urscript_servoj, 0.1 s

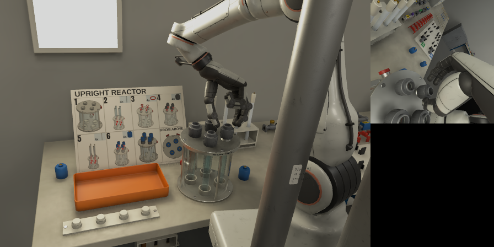R joints -28 11 105 -69 118 67, 444 86 249, -36 -7 -93, 17 -99 1, 50, tips 21 31 176, 33 102 178, 9 102 178, -14 58 93, -31 56 84. Torso joints 494. Base. Camera -405 374 642, 89 -16 -42, -15 -99 7
servoj([-0.4913, 0.1917, 1.8347, -1.2021, 2.0562, 1.1705])
rq_move(162)
set_thumb([0.021, 0.031, 0.176])
set_index([0.033, 0.102, 0.178])
set_middle([0.009, 0.102, 0.178])
set_ring([-0.014, 0.058, 0.093])
set_little([-0.031, 0.056, 0.084])
set_torso([0.494])
set_base([0.000, 0.000, 0.0000])

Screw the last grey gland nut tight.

servoj([-0.5281, 0.0661, 1.9239, -1.1901, 1.9279, 1.2286])
rq_move(163)
set_little([-0.030, 0.056, 0.085])
set_base([0.000, 0.000, -0.0001])
